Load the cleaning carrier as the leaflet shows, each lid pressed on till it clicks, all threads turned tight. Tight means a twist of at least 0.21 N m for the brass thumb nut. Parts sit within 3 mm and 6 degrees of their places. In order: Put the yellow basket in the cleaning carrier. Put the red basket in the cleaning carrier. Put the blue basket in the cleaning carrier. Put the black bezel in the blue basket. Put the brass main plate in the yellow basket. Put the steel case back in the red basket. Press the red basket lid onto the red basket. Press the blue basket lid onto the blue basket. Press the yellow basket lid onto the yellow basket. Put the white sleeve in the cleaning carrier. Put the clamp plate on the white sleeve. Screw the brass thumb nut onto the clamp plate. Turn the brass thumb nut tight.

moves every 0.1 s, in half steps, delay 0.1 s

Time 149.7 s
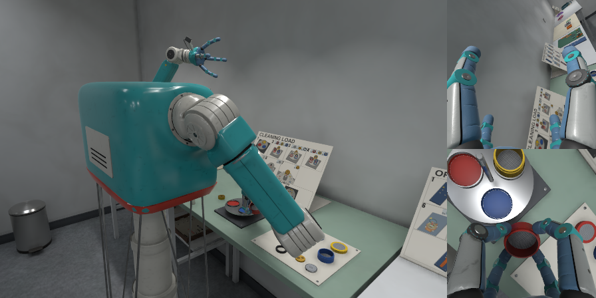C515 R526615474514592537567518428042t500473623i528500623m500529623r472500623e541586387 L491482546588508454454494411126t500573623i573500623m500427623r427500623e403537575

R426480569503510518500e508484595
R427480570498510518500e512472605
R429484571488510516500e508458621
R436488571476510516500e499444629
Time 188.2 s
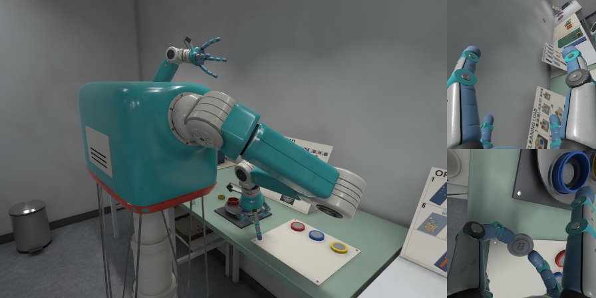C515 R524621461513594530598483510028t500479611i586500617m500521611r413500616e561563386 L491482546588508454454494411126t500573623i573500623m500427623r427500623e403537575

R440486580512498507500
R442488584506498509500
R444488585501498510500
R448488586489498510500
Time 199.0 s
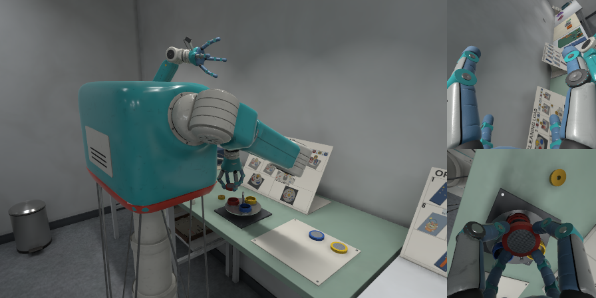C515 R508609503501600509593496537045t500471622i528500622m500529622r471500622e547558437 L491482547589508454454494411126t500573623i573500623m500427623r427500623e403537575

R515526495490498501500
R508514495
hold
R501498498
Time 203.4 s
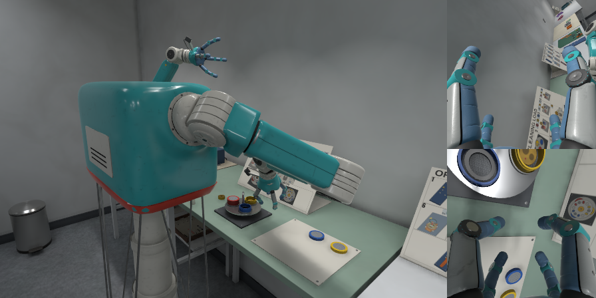C515 R546612477522591535597475505062t500462623i537500623m500538623r462500623e564557395 L491482546588508454454494411126t500573623i573500623m500427623r427500623e403537575

R581520443492520502500
R579522446485520509500
R576524451478518517500
R566522459477516521500
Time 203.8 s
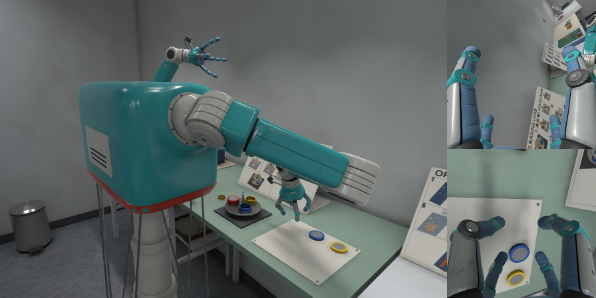C515 R567618463520596520598481492062t500462623i537500623m500538623r462500623e566551383 L491482546588508454454494411126t500573623i573500623m500427623r427500623e403537575

R556522464478514524500
R548522469478512524500
R540522474482510522500
R529524480488506516500
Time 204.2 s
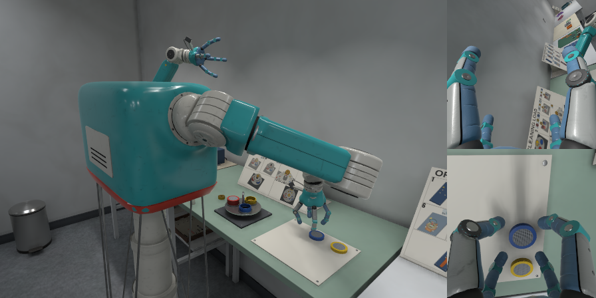C515 R577623457506600504599495484062t500462623i537500623m500538623r462500623e566550384 L491482546588508454454494411126t500573623i573500623m500427623r427500623e403537575

R519522488495502508500
R509514494498502503500
hold
hold
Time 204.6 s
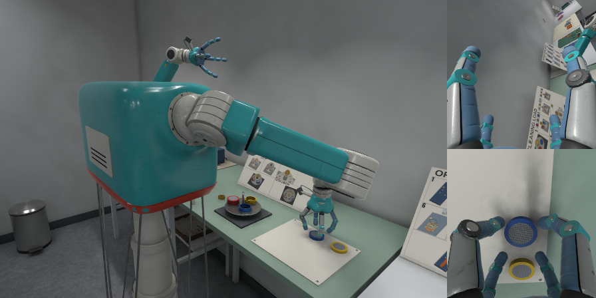C515 R580628454500600500598500482062t500462623i537500623m500538623r462500623e566551387 L491482546588508454454494411126t500573623i573500623m500427623r427500623e403537575

hold
R498500499
R497504498
R497512498
R499520497t500505500i496500500m500496500r504500500
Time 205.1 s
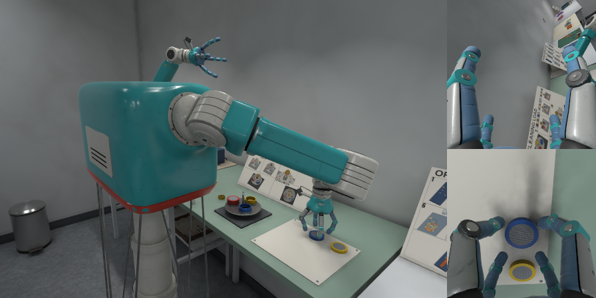C515 R580629454500600500598500482062t500462623i537500623m500538623r462500623e566552387 L491482546588508454454494411126t500573623i573500623m500427623r427500623e403537575

R499520497i495500500m500495500r505500500
R498514499t500505500i495500500m500495500
R500506500t500506500i495500500m500495500r505500500
Rt500506500i495500500m500495500r505500500
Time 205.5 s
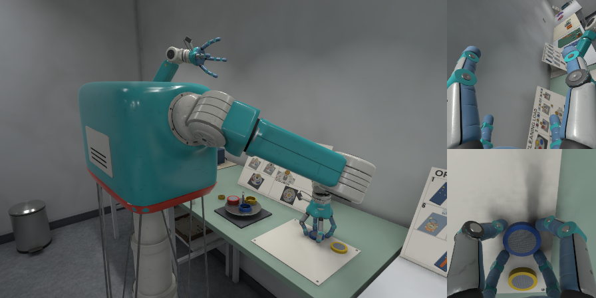C515 R580633454500600500598500482051t500468623i532500623m500533623r467500623e565554388 L491482546588508454454494411126t500573623i573500623m500427623r427500623e403537575

Rt500506500i495500500m500495500r505500500
Rt500501500i498500500m500499500r505500500
Rt500505498i494500498m500493498r506500498
Rt500512495i484500494m500484494r515500494
R494498501t500518492i475500489m500475490r523500490
R485486505t500518492i475500489m500474490r524500490
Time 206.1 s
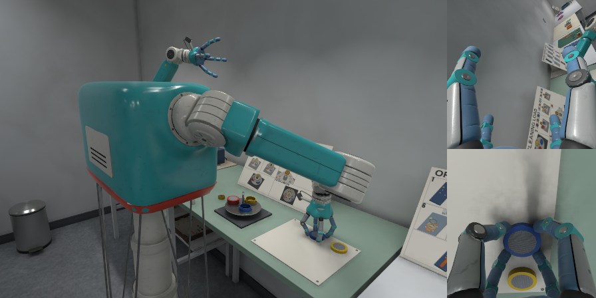C515 R580633454500600500598500482046t500472623i530500623m500531623r470500623e565554388 L491482546588508454454494411126t500573623i573500623m500427623r427500623e403537575

R475474510502500497500m500475490
R465468518510504488500t500517493
R456470522517508480500
R447474523524508477500e492514476
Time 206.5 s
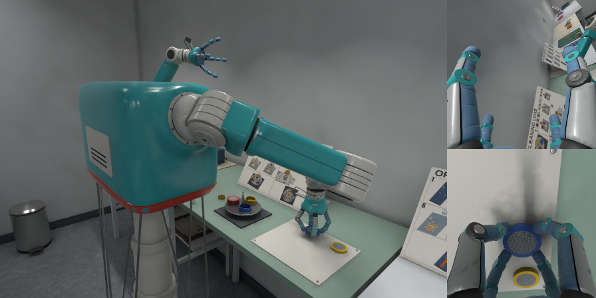C515 R574628457506600505598495480044t500472623i529500623m500531622r471500622e565553385 L491482546588508454454494411126t500573623i573500623m500427623r427500623e403537575

R440474528527508477500
R430472536531510482500
R419470541531512489500
R415470545523512498500
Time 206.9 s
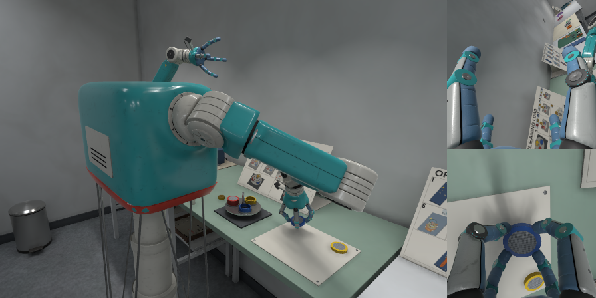C515 R560622465522594525595485471044t500472623i529500623m500531622r471500622e562559383 L491482546588508454454494411126t500573623i573500623m500427623r427500623e403537575

R412472549514512509500
R412474549500512519500
R415478548487510525500
R424482545477510526500
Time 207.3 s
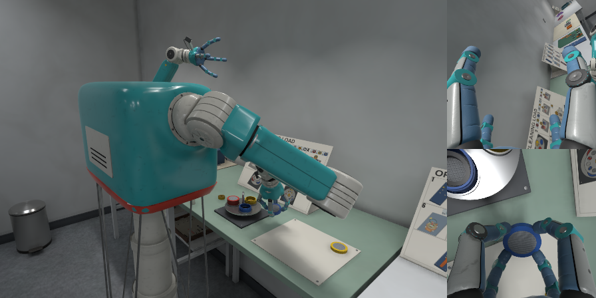C515 R541617476517594528592495462044t500472623i529500622m500531622r471500622e559565397 L491482546588508454454494411126t500573623i573500623m500427623r427500623e403537575

R435484539472510522500
R444488533472508518500
R450492530473506513500
R459498524480504509500
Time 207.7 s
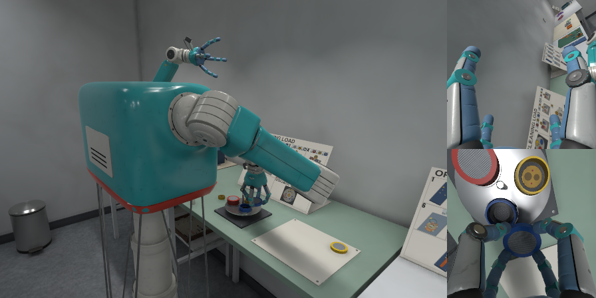C515 R527615484503600508589501455044t500472623i529500622m500531622r471500622e554566417 L491482546589508454454494411126t500573623i573500623m500427623r427500623e403537575

R468502517490502505500e476510537
R481502507
hold
R498498499500500500500
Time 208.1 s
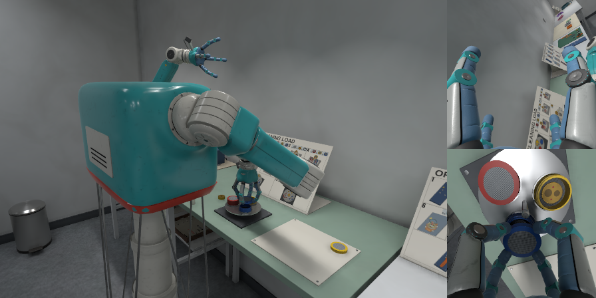C515 R521615487500600500589500454044t500472623i529500622m500531622r471500622e551567422 L491482546589508454454494411126t500573623i573500623m500427623r427500623e403537575

hold
R500500500
R497508501
R494518498
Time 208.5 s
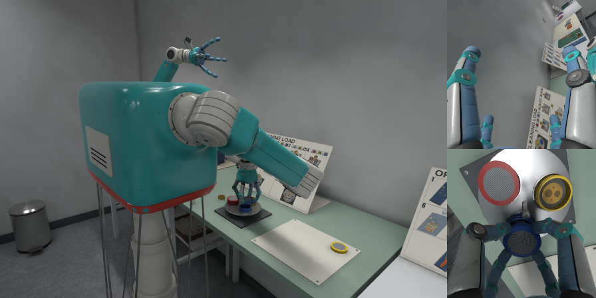C515 R521616488500600500589500454044t500472623i529500622m500531622r471500622e551567422 L491482546588508454454494411126t500573623i573500623m500427623r427500623e403537575

R494518498
R497516501
R500512500
R498508499
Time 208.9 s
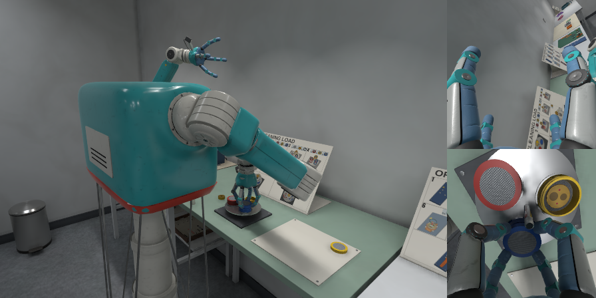C515 R521620488500600500589500454044t500472623i529500622m500531622r471500622e550569422 L491482546588508454454494411126t500573623i573500623m500427623r427500623e403537575

R498506499
R498508499
R501512498
R501514498
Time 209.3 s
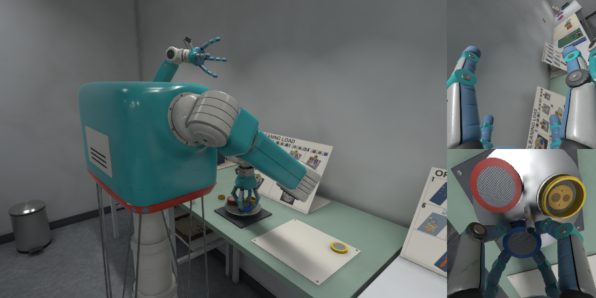C515 R521622488500600500589500454044t500473623i528500622m500530622r471500622e550569421 L491482546588508454454494411126t500573623i573500623m500427623r427500623e403537575

R501518498
R501520498
R498518499
R498516499
R499508497
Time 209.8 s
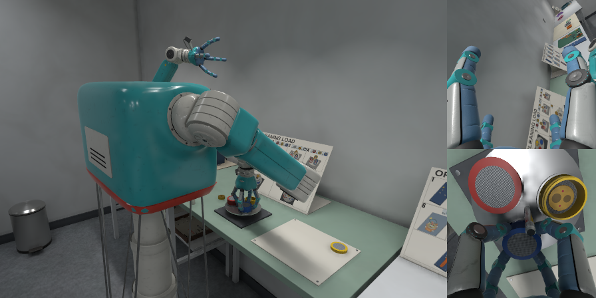C515 R521622488500600500589500454044t500473622i528500622m500530622r470500622e549569421 L491482546588508454454495411126t500573623i573500623m500427623r427500623e403537575

R499500497t500513495i482500494m500481494r518500494
R498496499t500505499i493500499m500493499r506500499
R498492499t500499500i501500500m500501500r499500500
Rt500498500i501500500m500502500r498500500
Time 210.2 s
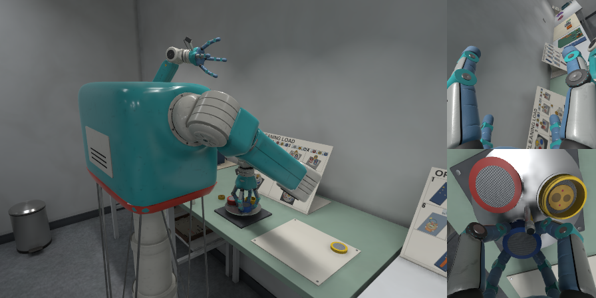C515 R521622488500600500589500454046t500472623i529500623m500531623r470500623e550569422 L491482546588508454454494411126t500573623i573500623m500427623r427500623e403537575

Rt500497499i502500499m500503499r497500499
Rt500497500i503500500m500504500r497500500
Rt500494500i506500500m500505500r495500500
Rm500503501r496500501
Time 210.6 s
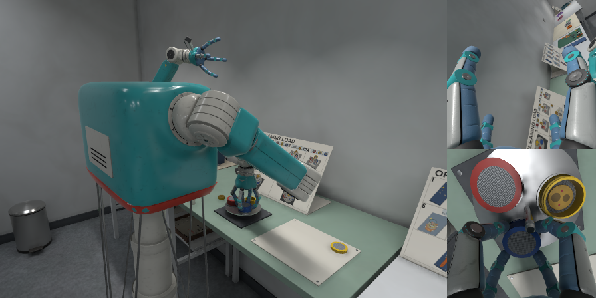C515 R520622488500600500589500454051t500469623i531500622m500534622r467500622e550569422 L491482546588508454454494411126t500573623i573500623m500427623r427500623e403537575

R501494498
R506478494501500498500
R515462488507500497500t500498500i502500500m500501500r499500500
R526460478516500494500
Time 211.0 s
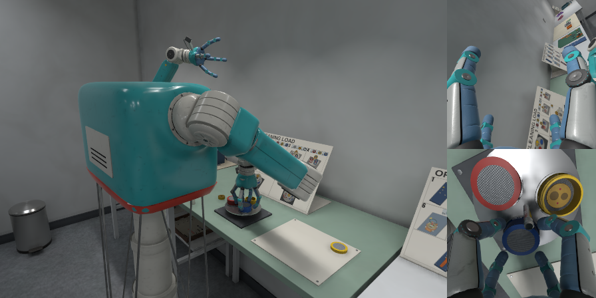C515 R522619487501600501589500454060t500464623i536500623m500537623r463500623e552567420 L491482546588508454454494411126t500573623i573500623m500427623r427500623e403537575

R538466467525500490500e529496431
R550476458530498486500e528498411
R558486454530498483500
R565494449524500480500
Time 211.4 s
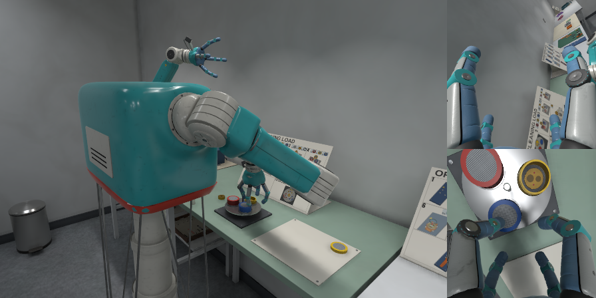C515 R531612480509597520589501455062t500462623i537500623m500538623r463500623e558566401 L491482546588508454454494411126t500573623i573500623m500427623r427500623e403537575

R574498443519500477500
R580504442511498479500
R580508442501498484500
R579510443496500488500
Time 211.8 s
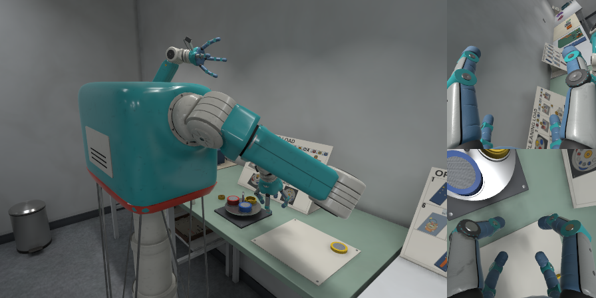C515 R549613468523592532589493456062t500462623i538500623m500538623r463500623e562560382 L491482546588508454454494411126t500573623i573500623m500427623r427500623e403537575

R580514444492500490500
R580518444488500493500
R579520443486500496500
R577520445482500505500
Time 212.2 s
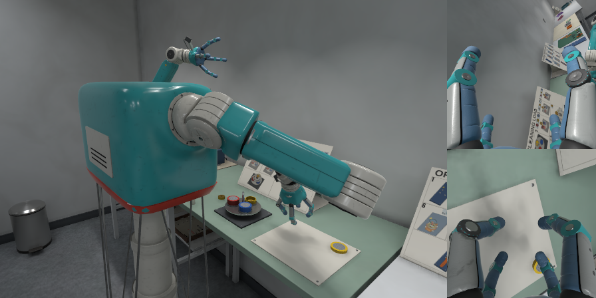C515 R564616457529592526589485457062t500462623i538500623m500538623r463500623e563554373 L491482546588508454454494411126t500573623i573500623m500427623r427500623e403537575

R575520448479498515500
R569520454476498523500
R561520460478498527500
R552518467481498526500
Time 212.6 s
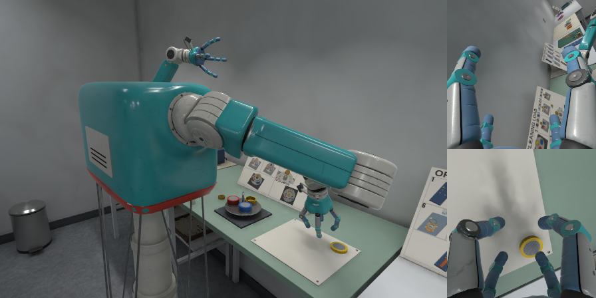C515 R581621445519597512591487460062t500462623i538500623m500538623r463500623e564547370 L491482546588508454454494411126t500573623i573500623m500427623r427500623e403537575

R543518473485498524500
R533518478491498518500
R522516483496500510500
R511510490498500503500
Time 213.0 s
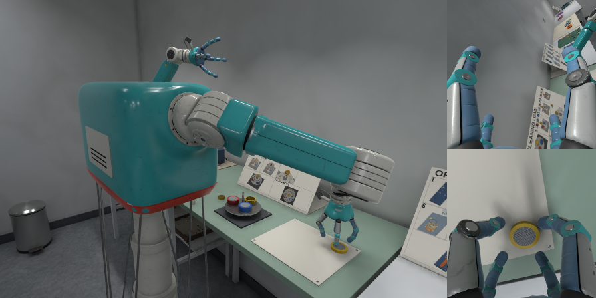C515 R591626438501600500592499462062t500462623i538500623m500538623r463500623e566547375 L491482546589508454454494411126t500573623i573500623m500427623r427500623e403537575

hold
hold
R499500497
R500504496
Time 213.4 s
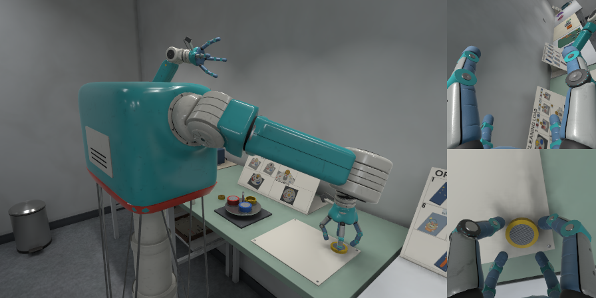C515 R592628437500600500592500462062t500462623i538500623m500538623r463500623e566548375 L491482546588508454454494411126t500573623i573500623m500427623r427500623e403537575

R500512496
R499520497t500504500i497500500m500496500r504500500
R498520499i496500500m500495500r505500500
R499514502t500504500m500495500
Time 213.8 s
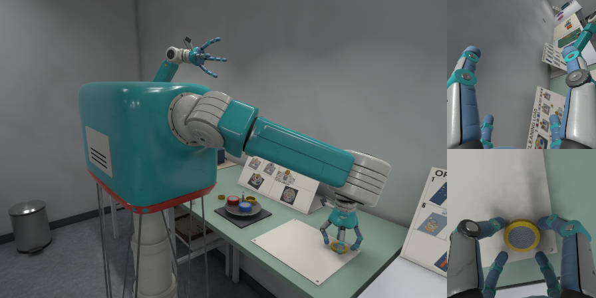C515 R592631436500600499592500462059t500464623i537500623m500537623r464500623e565549375 L491482546588508454454494411126t500573623i573500623m500427623r427500623e403537575

R500506500t500504500i496500500m500495500r505500500
Rt500504500i496500500m500495500r505500500
Rt500504500i496500500
Rt500504500i496500500m500495500r505500500
